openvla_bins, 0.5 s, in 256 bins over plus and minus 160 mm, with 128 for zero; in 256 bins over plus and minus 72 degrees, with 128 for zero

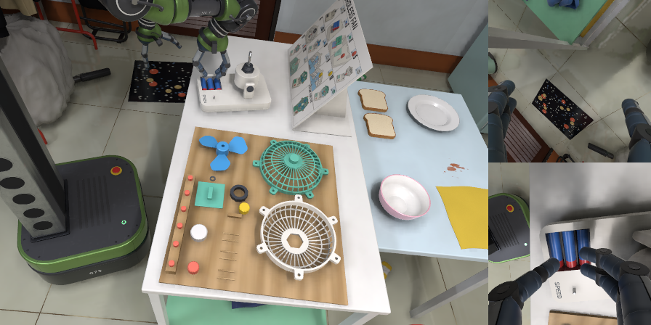R -103 -284 1103, -11 62 78, 98 -6 19, 24, tips 0 -21 145, 12 21 147, -12 20 147. L -324 -428 1377, 21 41 89, -80 59 -8, 126, tips 0 75 145, 12 -74 147, -12 -74 147. Base. Camera 1578, 11 -61 -79

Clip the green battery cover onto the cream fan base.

129 126 121 134 135 126 50 128 128 128 128 128 128 128 128 128 128 128 128 128 128 128 255 128 128 128 128 128 128 128 128 128 128 128 128
